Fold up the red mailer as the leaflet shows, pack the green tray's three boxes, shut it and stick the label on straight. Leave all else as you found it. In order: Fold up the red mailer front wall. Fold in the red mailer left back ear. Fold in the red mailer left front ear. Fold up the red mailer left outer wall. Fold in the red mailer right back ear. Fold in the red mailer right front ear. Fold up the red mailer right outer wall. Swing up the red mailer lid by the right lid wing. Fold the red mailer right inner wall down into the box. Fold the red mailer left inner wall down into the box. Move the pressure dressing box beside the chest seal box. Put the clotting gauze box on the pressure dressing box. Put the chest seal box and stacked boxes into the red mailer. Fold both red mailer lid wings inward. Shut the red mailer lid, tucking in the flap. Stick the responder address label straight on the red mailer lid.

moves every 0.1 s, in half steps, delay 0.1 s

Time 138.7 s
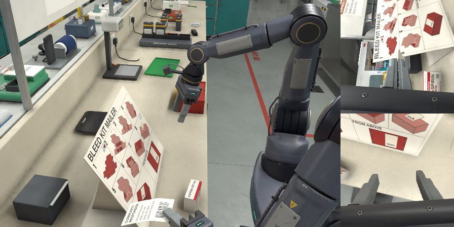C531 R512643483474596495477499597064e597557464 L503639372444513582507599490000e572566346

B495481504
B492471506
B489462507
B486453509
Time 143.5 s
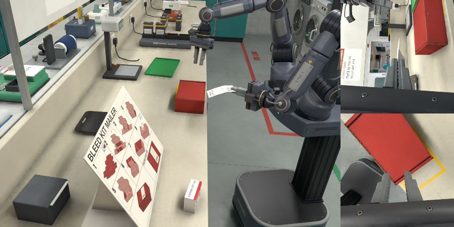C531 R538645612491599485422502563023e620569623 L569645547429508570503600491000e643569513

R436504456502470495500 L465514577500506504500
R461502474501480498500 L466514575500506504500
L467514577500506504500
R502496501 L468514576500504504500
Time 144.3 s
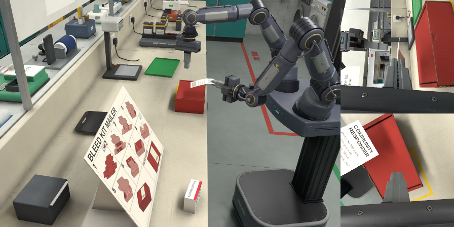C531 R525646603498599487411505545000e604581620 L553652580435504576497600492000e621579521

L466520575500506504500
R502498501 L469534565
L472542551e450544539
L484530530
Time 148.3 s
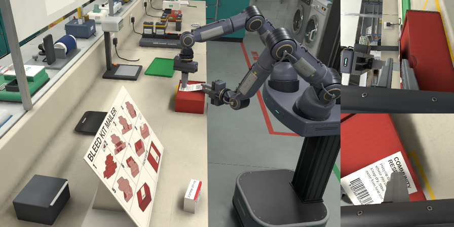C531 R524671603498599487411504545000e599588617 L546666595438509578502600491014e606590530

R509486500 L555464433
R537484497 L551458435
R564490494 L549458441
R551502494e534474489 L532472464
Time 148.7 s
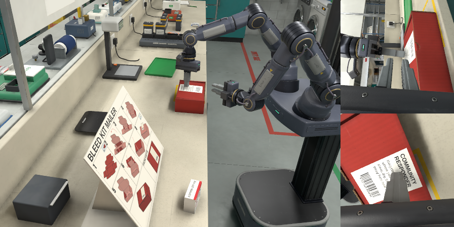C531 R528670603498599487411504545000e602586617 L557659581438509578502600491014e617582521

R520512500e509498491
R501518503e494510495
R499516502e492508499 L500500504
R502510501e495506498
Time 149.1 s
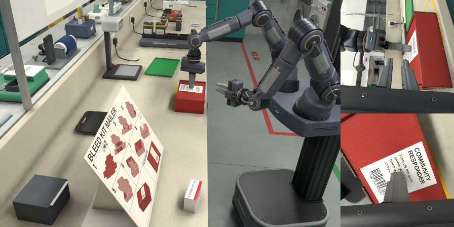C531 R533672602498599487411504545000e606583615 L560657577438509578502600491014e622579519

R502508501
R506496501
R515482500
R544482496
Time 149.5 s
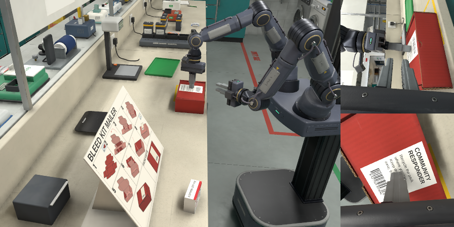C531 R533671602498599487411504545000e606582615 L560657578439509578502600491014e622579519

R565492492
R549504494
R518514499
R502520501
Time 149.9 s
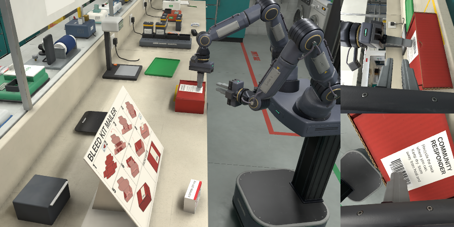C531 R543670601498599487411504545000e613576615 L560657578439508578502600491014e622579519

R501518503
R504512502
hold
hold
hold
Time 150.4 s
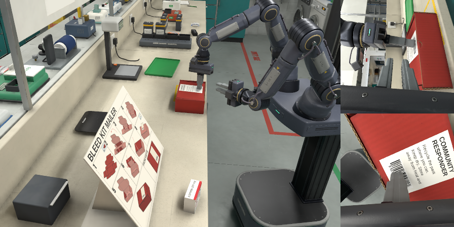C531 R542672601498599487411504545000e613577615 L560657578439508578502600491014e622579519

R506468507e510492502 L502498501500500500526
R509428515499500497540e525476513
R517410536498500499540e534462531
R527416561500500500540
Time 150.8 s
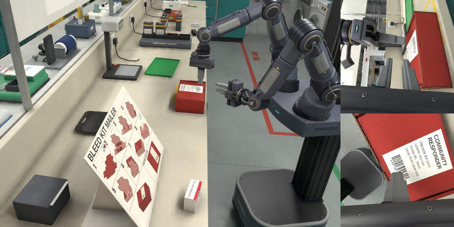C531 R543663603498599486411505545000e615575616 L560657577439508578502600491024e622579519

R532424574500500500540
R530436569500500500540
R520462544500500500540
R508486517500500500538
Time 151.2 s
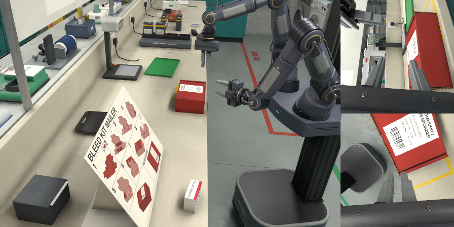C531 R549648617498599486411505545019e624565627 L560657578439508578502600491040e622579519

hold
hold
hold
R504500502
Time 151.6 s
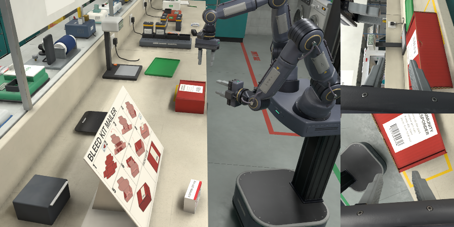C531 R550647618498599486411505545050e625564629 L560657577439508578502600491040e622579519

hold
hold
hold
hold
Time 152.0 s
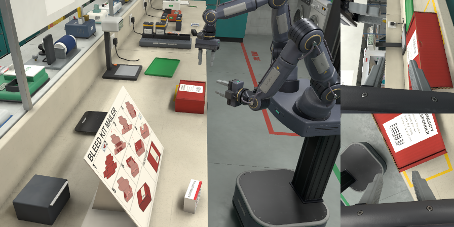C531 R550648618498599486411505545050e625564629 L560657578439508578502600491040e622579519

hold
hold
hold
hold
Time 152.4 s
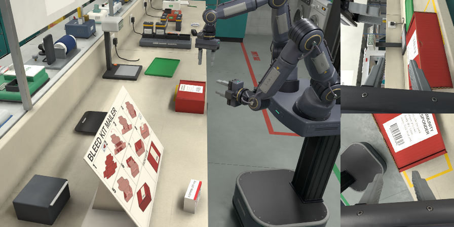C531 R550648618498599486411505545050e625564629 L560657578439508578502600491040e622579519

done
